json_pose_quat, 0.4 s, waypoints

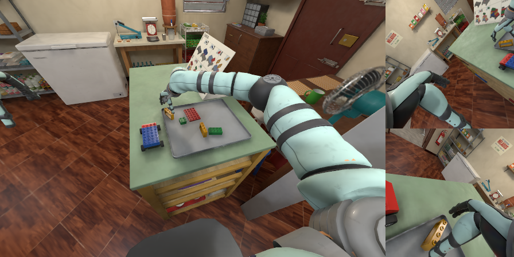R 661 -61 72, 0 0 -100, 90 44 0, 77, tips 13 -6 105, 18 84 105, 3 84 105. L 475 280 277, 0 0 -100, -100 0 0, 81, tips 13 10 103, 18 -89 104, 3 -89 105. Base. Head -17 41. Camera 143 -23 481, 63 -22 -74, -28 -96 4
{"right": {"position": [0.661, -0.061, 0.072], "rotation": [0.000, -0.531, -0.848, 0.000], "gripper": 0.077, "thumb": [0.013, -0.006, 0.105], "index": [0.018, 0.084, 0.105], "middle": [0.003, 0.084, 0.105]}, "left": {"position": [0.475, 0.280, 0.277], "rotation": [0.002, 0.708, -0.707, 0.000], "gripper": 0.081, "thumb": [0.013, 0.010, 0.103], "index": [0.018, -0.089, 0.104], "middle": [0.003, -0.089, 0.105]}, "base": [0.000, 0.000, 0.000], "head": [-0.289, 0.711]}

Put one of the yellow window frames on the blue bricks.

{"right": {"position": [0.662, -0.062, 0.040], "rotation": [0.001, -0.530, -0.848, 0.000], "thumb": [0.013, -0.005, 0.105], "index": [0.018, 0.085, 0.105], "middle": [0.003, 0.083, 0.105]}}
